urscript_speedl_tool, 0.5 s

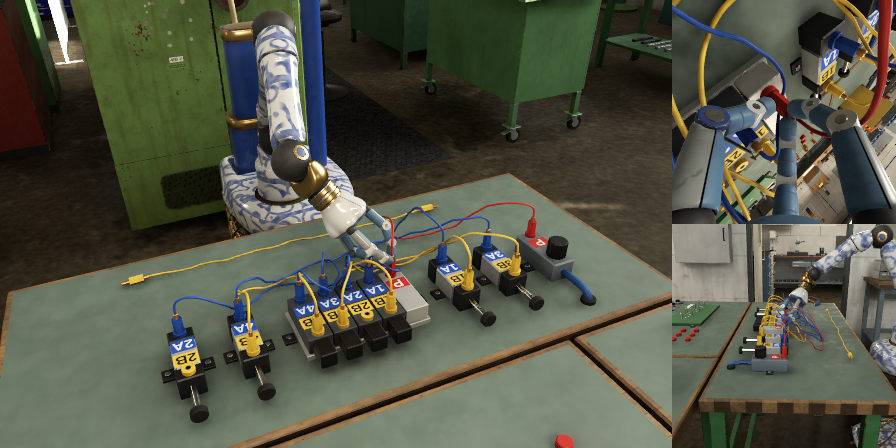R 71 616 864, 67 71 -22, 61 -69 -38, 12, tips 0 -18 146, 11 6 147, -8 9 147. Base. Camera 701, -2 53 85, 100 3 0

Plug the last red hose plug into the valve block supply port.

speedl(in_tool([0.002, 0.012, -0.008, 0.00, 0.00, 0.00]), a=5)
rq_move(255)
set_thumb([0.000, 0.000, 0.000])
set_index([0.015, 0.005, 0.004])
set_middle([-0.017, 0.011, 0.006])
set_base([0.000, 0.000, 0.000])
